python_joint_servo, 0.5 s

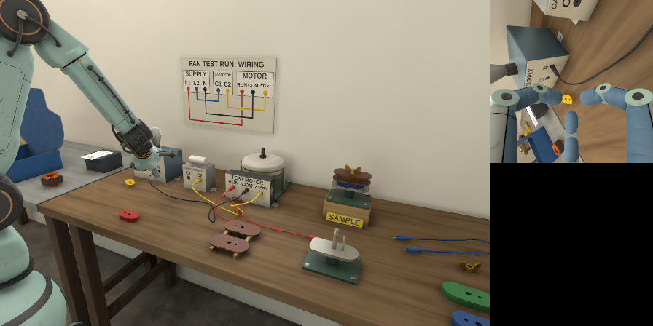R joints 17 4 134 95 38 74, 444 6 117, 60 41 -69, -77 6 -64, 27, tips 0 -21 133, 19 10 132, -18 11 132. Torso joints 149. Base. Camera -275 -717 489, 85 41 -34, 44 -90 1
arm.servo_j([0.304, 0.076, 2.335, 1.658, 0.659, 1.290])
arm.gripper.move(0.027)
arm.move_thumb(0.000, -0.021, 0.133)
arm.move_index(0.019, 0.010, 0.132)
arm.move_middle(-0.018, 0.011, 0.132)
torso.move(0.149)
base.move(0.000, 0.000, 0.000)

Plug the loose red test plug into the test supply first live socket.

arm.servo_j([0.560, 0.342, 1.864, 0.880, 1.214, 1.209])
